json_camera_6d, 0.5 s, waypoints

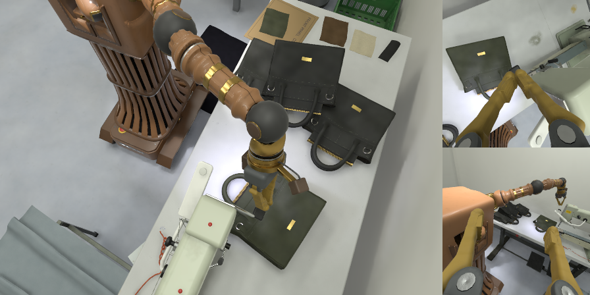R -602 -375 701, 100 3 7, 0 95 -31, 100. L 91 115 670, 6 76 65, -59 55 -59, 0. Camera 1750, 1 -38 -93
{"right": {"position": [-0.602, -0.375, 0.701], "rotation": [0.077, -0.308, -0.948, -0.002, 0.951, -0.309], "gripper": 0.100}, "left": {"position": [0.091, 0.115, 0.670], "rotation": [0.806, 0.345, -0.481, -0.588, 0.553, -0.590], "gripper": 0.000}}

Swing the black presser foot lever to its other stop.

{"right": {"position": [-0.602, -0.374, 0.701], "rotation": [0.077, -0.309, -0.948, -0.003, 0.951, -0.310], "gripper": 0.100}, "left": {"position": [0.092, 0.144, 0.713], "rotation": [0.840, 0.328, -0.433, -0.542, 0.566, -0.621], "gripper": 0.000}}
